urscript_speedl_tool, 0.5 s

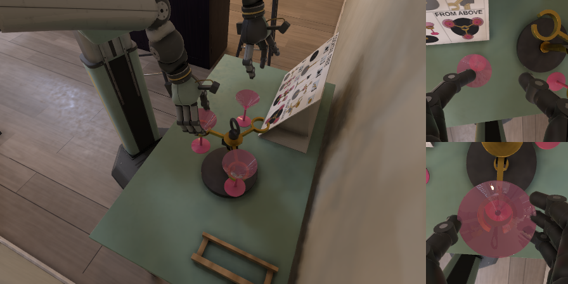R -30 527 473, 30 95 -9, -30 0 -95, 80, tips 0 -51 145, 23 45 147, 0 46 146, -23 38 146. L 141 458 623, 19 95 -23, -56 -9 -83, 50, tips 0 35 145, 23 -99 132, 0 -33 146, -23 -102 129. Base. Camera 761, 1 80 60, 100 -1 0

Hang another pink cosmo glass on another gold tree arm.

speedl(in_tool([-0.001, 0.001, 0.000, 0.00, 0.00, 0.00]), a=5) # right
rq_move(122) # right
set_thumb([0.000, 0.000, 0.000]) # right
set_index([0.000, 0.000, 0.000]) # right
set_middle([0.000, 0.000, 0.000]) # right
set_ring([0.000, 0.000, 0.000]) # right
speedl(in_tool([0.000, 0.000, 0.000, 0.00, 0.00, 0.00]), a=5) # left
rq_move(123) # left
set_thumb([0.000, 0.023, 0.008]) # left
set_index([0.000, 0.016, 0.014]) # left
set_middle([0.000, -0.023, 0.006]) # left
set_ring([0.000, 0.015, 0.013]) # left
set_base([0.000, 0.000, 0.000])
